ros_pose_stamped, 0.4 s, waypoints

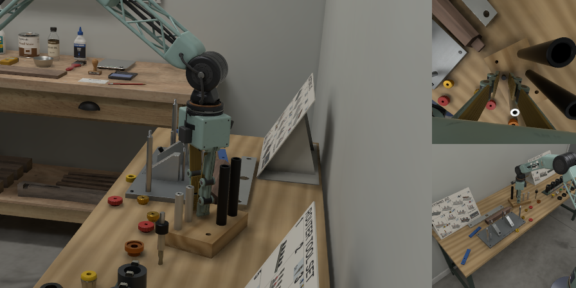R 796 -452 914, 0 0 -100, 26 -96 0, 28. Camera 386 -1909 1558, 28 91 -30, 96 -27 6
pose: {position: {x: 0.7962, y: -0.4517, z: 0.9142}, orientation: {x: -0.991, y: -0.133, z: 0.001, w: 0.001}}
gripper: {position: 0.0278}

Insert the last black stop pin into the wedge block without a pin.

pose: {position: {x: 0.7961, y: -0.4517, z: 0.9132}, orientation: {x: -0.991, y: -0.133, z: 0.000, w: 0.000}}
gripper: {position: 0.0000}
